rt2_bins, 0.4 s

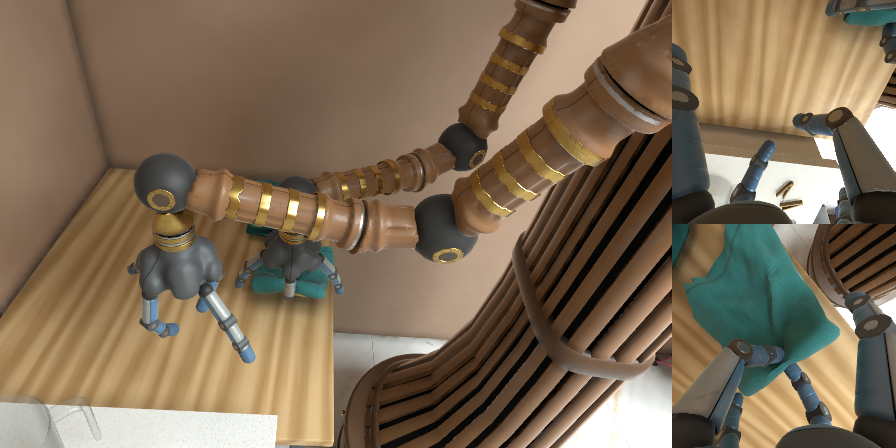R 505 10 66, 2 -12 -99, -13 98 -12, 4, tips 0 -13 174, 115 0 177, 0 10 172, -116 0 177. L 653 226 188, 0 0 -100, -49 -87 0, 43, tips 0 31 179, 146 0 157, 0 -31 178, -146 0 157. Camera 415 692 827, 1 -77 -63, -99 -10 12

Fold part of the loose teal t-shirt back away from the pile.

0 129 121 154 136 130 128 255 128 128 128 128 128 128 128 128 128 128 128 128 128 128 128 128 128 128 199 128 128 128 128 128 128 128 128 128 128 128 128
